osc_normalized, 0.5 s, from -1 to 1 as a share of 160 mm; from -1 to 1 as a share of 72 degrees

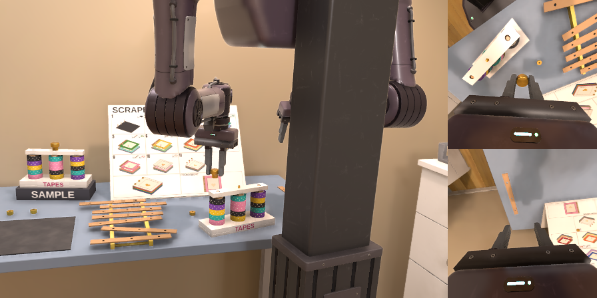R 416 -256 208, 42 -7 -91, 17 99 0, 51. L 368 14 139, 1 0 -100, 66 75 1, 25. Base. Camera -691 471 472, 89 -40 -23, -41 -91 4

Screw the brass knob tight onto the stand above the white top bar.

[-0.003, 0.004, 0.002, 0.000, 0.000, 0.000, 0.08, -0.415, -0.225, 0.034, -0.001, 0.002, 0.120, 0.64, 0.000, 0.000, 0.000]
